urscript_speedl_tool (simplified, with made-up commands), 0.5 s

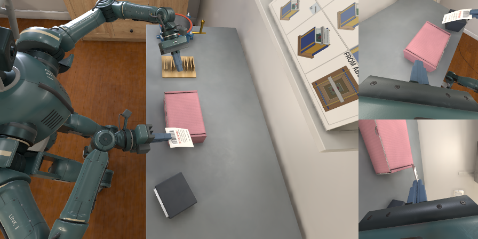R 19 616 252, 88 40 26, 38 -92 12, 0. L 65 627 576, 34 68 -65, -89 0 -46, 0. Base. Camera 795, 9 88 46, 100 -10 0

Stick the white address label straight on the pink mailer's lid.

right: speedl(in_tool([0.216, 0.033, 0.102, -0.09, -0.22, 0.10]), a=5)
right: rq_move(252)
left: speedl(in_tool([0.000, 0.000, 0.000, 0.00, 0.00, 0.00]), a=5)
left: rq_move(255)
set_base([0.000, 0.000, 0.000])
